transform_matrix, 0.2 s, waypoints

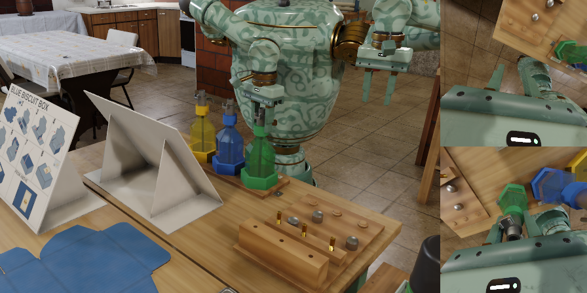R 432 101 191, 0 1 -100, -36 -93 -1, 40. L 390 379 307, 1 0 -100, 0 -100 0, 39. Base. Camera 1355 536 590, -77 -48 -42, -53 85 1
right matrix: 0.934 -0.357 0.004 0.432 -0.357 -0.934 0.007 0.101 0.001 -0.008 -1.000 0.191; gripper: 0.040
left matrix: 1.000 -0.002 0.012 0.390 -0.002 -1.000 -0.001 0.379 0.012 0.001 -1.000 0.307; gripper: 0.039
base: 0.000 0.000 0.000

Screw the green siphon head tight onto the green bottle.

right matrix: 0.903 -0.429 0.000 0.433 -0.429 -0.903 0.018 0.102 -0.008 -0.016 -1.000 0.190; gripper: 0.031
